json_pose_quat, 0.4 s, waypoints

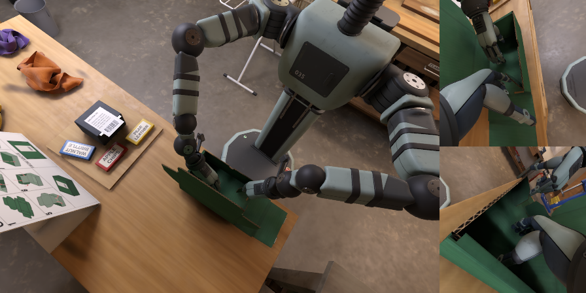R 512 -60 14, 8 2 -100, -10 100 1, 75, tips 13 -5 105, 18 83 105, 4 84 105, -11 83 102. L 429 94 68, -33 16 -93, -61 71 34, 60, tips 13 10 103, 12 -88 104, 5 -37 62, -8 -33 56. Base. Camera 726 71 805, -40 -22 -89, -65 75 11
{"right": {"position": [0.512, -0.060, 0.014], "rotation": [0.039, -0.048, 0.998, 0.008], "gripper": 0.075, "thumb": [0.013, -0.005, 0.105], "index": [0.018, 0.083, 0.105], "middle": [0.004, 0.084, 0.105], "ring": [-0.011, 0.083, 0.102]}, "left": {"position": [0.429, 0.094, 0.068], "rotation": [0.127, 0.352, -0.917, -0.138], "gripper": 0.060, "thumb": [0.013, 0.010, 0.103], "index": [0.012, -0.088, 0.104], "middle": [0.005, -0.037, 0.062], "ring": [-0.008, -0.033, 0.056]}, "base": [0.000, 0.000, 0.000]}

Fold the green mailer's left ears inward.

{"right": {"position": [0.511, -0.063, 0.004], "rotation": [0.035, -0.050, 0.998, 0.004], "gripper": 0.060, "thumb": [0.011, 0.003, 0.106], "middle": [0.003, 0.081, 0.107]}, "left": {"position": [0.411, 0.074, 0.067], "rotation": [0.127, 0.352, -0.917, -0.137], "gripper": 0.061, "index": [0.013, -0.090, 0.104]}}
